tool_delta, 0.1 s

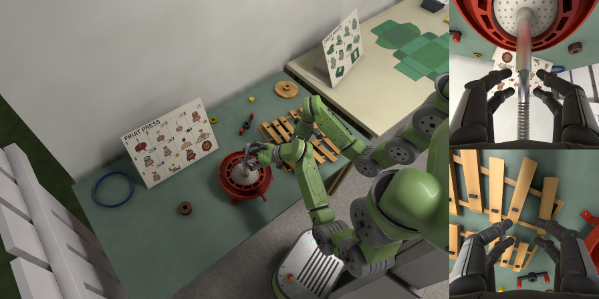R 347 1153 819, -2 100 0, -70 -1 -71, 36, tips 18 -26 147, 18 26 146, -18 26 146, -18 -26 147. L 88 1052 677, -72 62 31, -40 -1 -92, 40, tips 19 28 147, 18 -28 147, -18 -25 146, -18 24 146. Base. Camera 1220, 0 83 56, 100 0 0

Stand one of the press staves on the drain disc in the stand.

R513520508501500502501t500500500i500500500m500500500r500500500 L496501467500500501499t500500500i500500500m500498500r500502500 B500500500
